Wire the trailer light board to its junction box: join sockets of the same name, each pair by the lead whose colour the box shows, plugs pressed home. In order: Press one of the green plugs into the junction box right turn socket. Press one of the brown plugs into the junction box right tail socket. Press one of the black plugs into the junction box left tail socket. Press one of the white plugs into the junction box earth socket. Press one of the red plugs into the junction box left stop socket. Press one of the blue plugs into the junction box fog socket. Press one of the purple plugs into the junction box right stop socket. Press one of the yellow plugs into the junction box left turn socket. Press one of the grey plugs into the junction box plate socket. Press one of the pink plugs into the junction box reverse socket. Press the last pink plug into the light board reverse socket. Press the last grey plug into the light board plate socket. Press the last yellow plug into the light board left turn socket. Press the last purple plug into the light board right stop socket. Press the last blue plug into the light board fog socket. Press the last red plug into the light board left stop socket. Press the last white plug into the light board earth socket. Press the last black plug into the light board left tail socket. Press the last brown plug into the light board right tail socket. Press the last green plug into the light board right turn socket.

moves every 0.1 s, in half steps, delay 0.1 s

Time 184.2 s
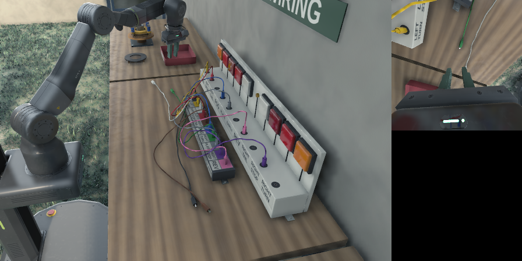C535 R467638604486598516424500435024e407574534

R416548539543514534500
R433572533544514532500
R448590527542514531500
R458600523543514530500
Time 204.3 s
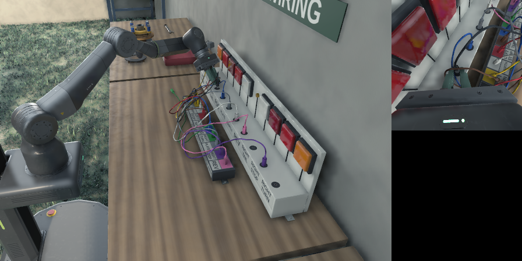C535 R522655565545574450426500433013e424597539

R499514497
R499518497500500500500
R499522497
R499526497
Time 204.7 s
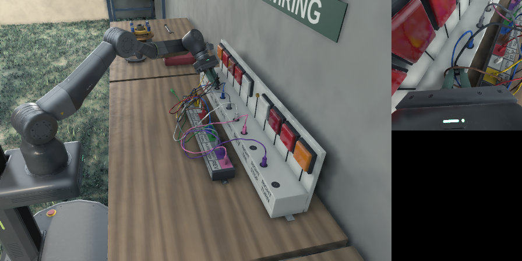C535 R522657565546573450426500433013e425598540

R499526497
R499518497
R499510497
R499504497
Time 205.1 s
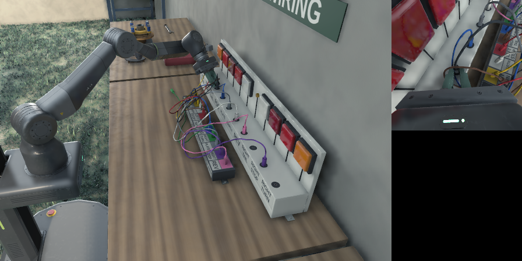C535 R522658565547573449426501433013e425598540

R499496497
hold
hold
R499496497500500500510
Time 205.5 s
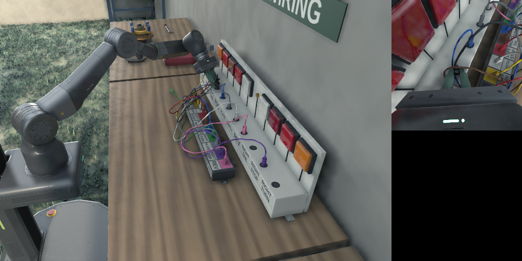C535 R522658565545574450426500433013e425598540

R499496497500500500507
hold
hold
R498496499
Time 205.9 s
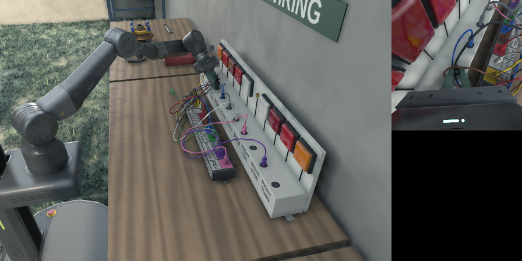C535 R522657565545574450426500433023e425598540

R494486503502496501500
R488472510504490502500
R481458515505486503500
R477452517506484505500
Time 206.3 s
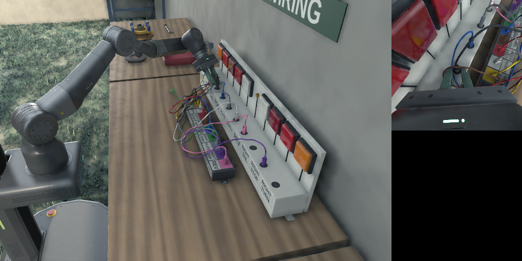C535 R521654566546575452428500430020e423595539

R473452513508476511500
R470456505510468512500
R468466492510460515500
R468476483510456519500
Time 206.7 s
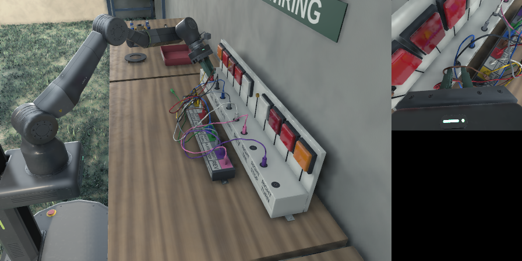C535 R516645569549580465442500418020e416582534

R471482478509456521500
R472484476509454521500
R474492473507454522500
R477498470504454522500
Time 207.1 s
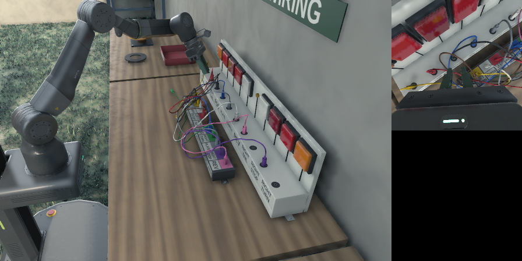C535 R510641566544589488473500404020e410567522

R484506467501454523500
R487510464501454523500
R489510465499454524500
R489510465495454522500
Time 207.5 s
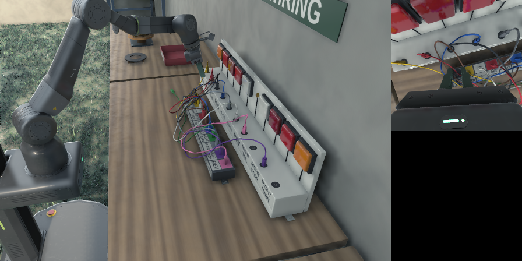C535 R506642559530595503508500400020e410562514

R489512465493456521500
R489510465492458519500
R492508473494466515500
R493504483497478510500
